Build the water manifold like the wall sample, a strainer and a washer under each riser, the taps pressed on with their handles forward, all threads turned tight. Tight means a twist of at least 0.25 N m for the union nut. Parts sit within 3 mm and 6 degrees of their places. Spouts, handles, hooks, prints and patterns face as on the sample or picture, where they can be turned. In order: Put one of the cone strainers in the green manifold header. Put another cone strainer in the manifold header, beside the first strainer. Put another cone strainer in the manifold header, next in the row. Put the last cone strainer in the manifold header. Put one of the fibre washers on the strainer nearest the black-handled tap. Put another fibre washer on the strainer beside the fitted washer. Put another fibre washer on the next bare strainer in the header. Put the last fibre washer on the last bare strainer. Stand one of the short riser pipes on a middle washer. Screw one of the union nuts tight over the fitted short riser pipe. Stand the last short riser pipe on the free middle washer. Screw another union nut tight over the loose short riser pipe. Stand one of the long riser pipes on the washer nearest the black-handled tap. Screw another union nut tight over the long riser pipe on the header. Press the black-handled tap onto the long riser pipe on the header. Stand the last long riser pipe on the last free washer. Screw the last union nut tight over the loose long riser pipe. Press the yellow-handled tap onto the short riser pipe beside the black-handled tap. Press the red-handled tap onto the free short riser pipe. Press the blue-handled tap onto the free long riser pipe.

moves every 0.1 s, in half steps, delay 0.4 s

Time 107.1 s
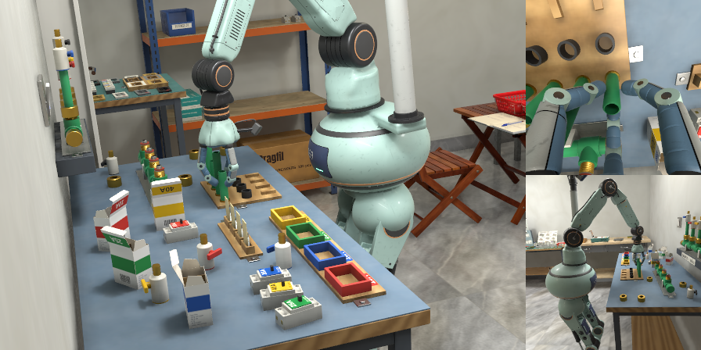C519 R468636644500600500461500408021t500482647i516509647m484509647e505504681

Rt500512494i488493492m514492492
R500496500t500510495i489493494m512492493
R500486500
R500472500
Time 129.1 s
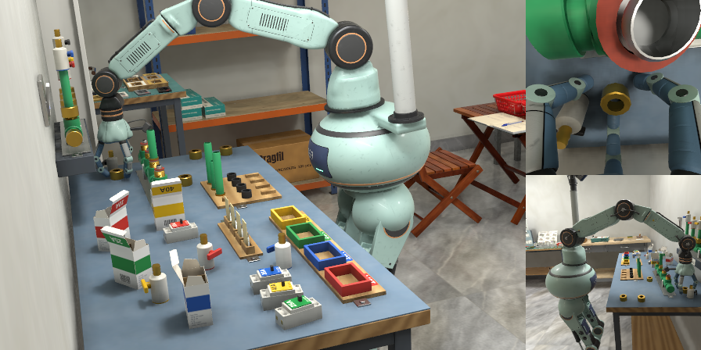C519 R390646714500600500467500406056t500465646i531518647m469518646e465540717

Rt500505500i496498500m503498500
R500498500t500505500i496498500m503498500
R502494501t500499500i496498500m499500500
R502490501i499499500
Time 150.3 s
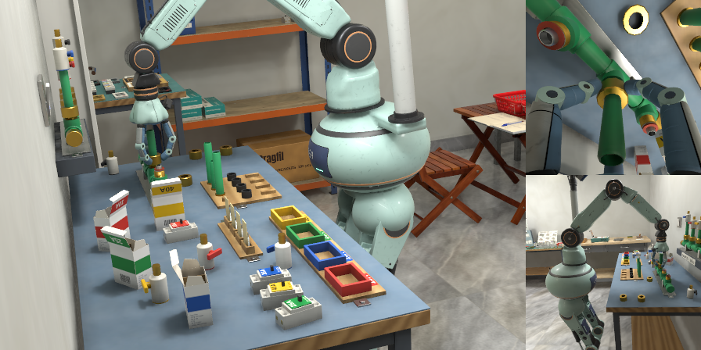C519 R423626673500600500549500413033t500476646i519512646m478514646e487511698

R499498504500606500500
R499500504498608499500
R499500504498606499500
R501498504500608500500
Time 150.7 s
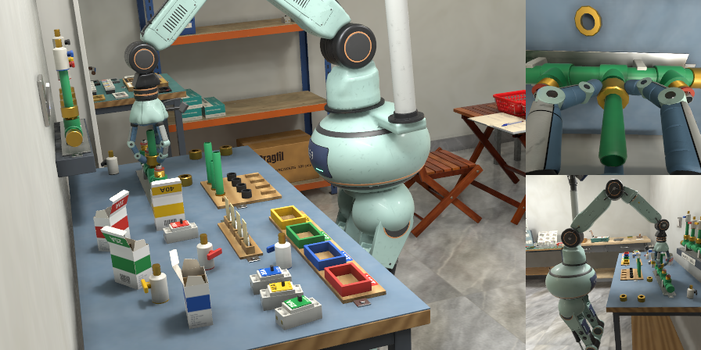C519 R423626673500600500469500405032t500476646i520512646m479514646e487511698

R501500504500606500500i480491490m517485490
R501500504500608500500
R501498504500610500500
R501500504500608500500
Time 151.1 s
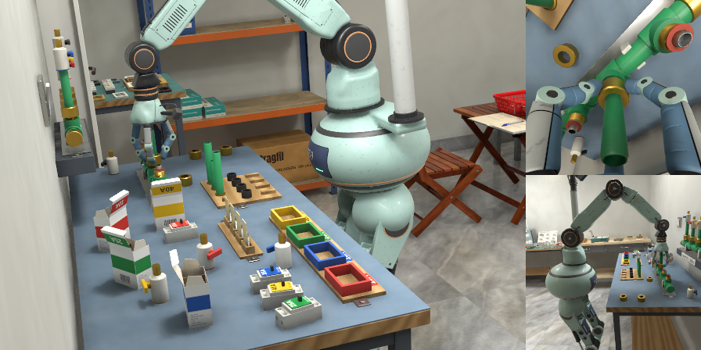C519 R423626673500600500409500458032t500476646i520512646m480514646e487511698

R503500505500606500500
R503498505500608500500
R503498505500608500500
R503500503500610500500i479492490m516486491
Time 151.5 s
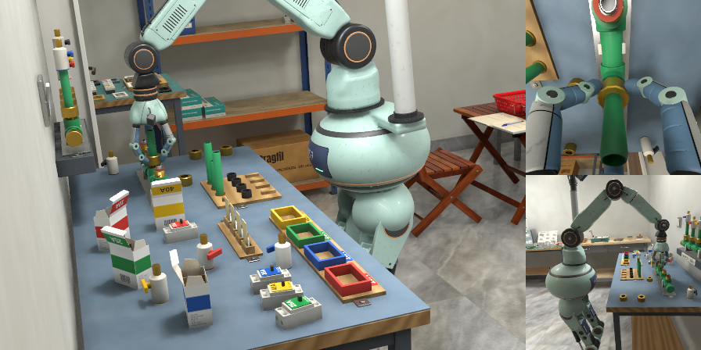C519 R423627673500600500407500537032t500476646i521512646m480514646e487511698

R503500503500606500500
R503498503500608500500
R503498503500608500500
R504500501500606500500
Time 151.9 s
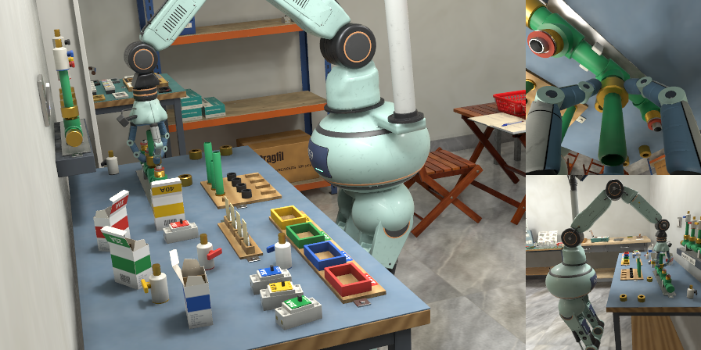C519 R423627673500600500464500593032t500475646i520511646m480513646e487511698

R504500501500592500500
R502498501500576500500
R502498501500546500500
R502500501500516500500
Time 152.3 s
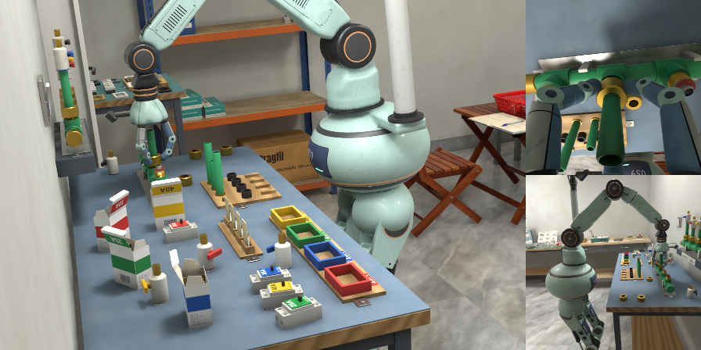C519 R423627673500600500543500590032t500475646i519511646m479512646e487511698

Rt500510496i487495494m513492494
hold
Rt500508498i490496496m510494496
R502498501500498500500t500503499i496499499m504498499
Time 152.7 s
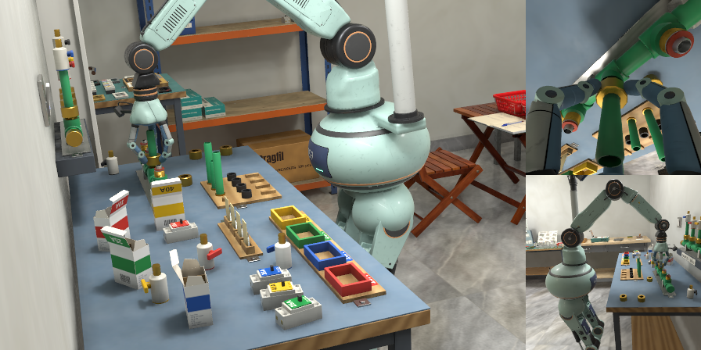C519 R423627673500600500584500555032t500475646i519511646m478512646e487511698

R500498500500492500500t500499500i501501500m499500500
R500500500500466500500t500497500i503502500m498502500
R501500498500438500500t500496500i504502500m497502500
R500500500500414500500
R500500500502398501500t500499500i504502500m497502500
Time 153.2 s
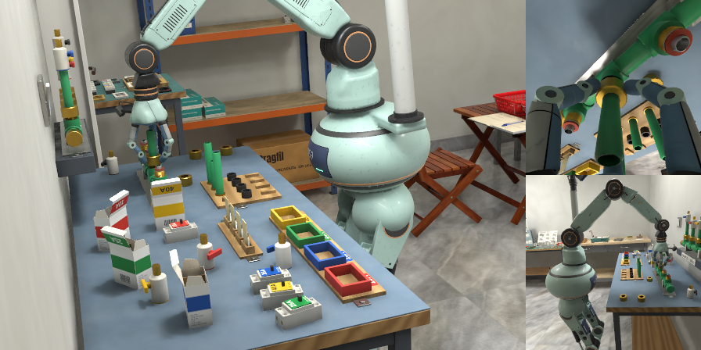C519 R423627673500600500583500555034t500473647i519512646m477512647e487511698

R500500500502394501500
R500500500500394500500i503501500m499501500
R500500500500394500500
R500500500500396500500
